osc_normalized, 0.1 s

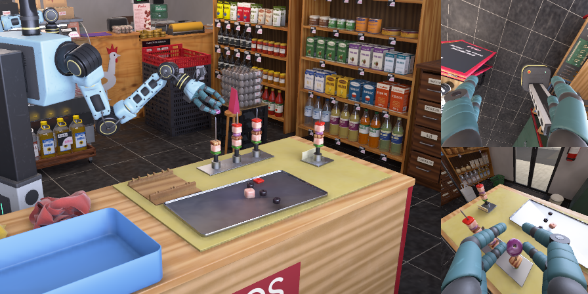R 374 -578 253, 23 -81 -53, -96 -28 0, 23, tips 19 -20 131, 19 19 131, -19 21 131, -19 -21 131. L 419 342 302, 0 0 -100, 0 -100 0, 112, tips 19 66 131, 19 -66 131, -19 -66 131, -19 66 131. Base. Camera -1122 -1576 751, 79 52 -34, 55 -84 0

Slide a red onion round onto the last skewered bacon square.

[-0.001, -0.008, -0.006, 0.000, 0.000, 0.000, 0.58, 0.000, 0.000, 0.000, 0.000, 0.000, 0.000, 0.000, 0.000, 0.000, 0.000, 0.000, 0.000, 0.000, 0.000, 0.000, 0.000, 0.000, 0.000, -1.00, 0.000, 0.000, 0.000, 0.000, 0.000, 0.000, 0.000, 0.000, 0.000, 0.000, 0.000, 0.000, 0.000, 0.000, 0.000]
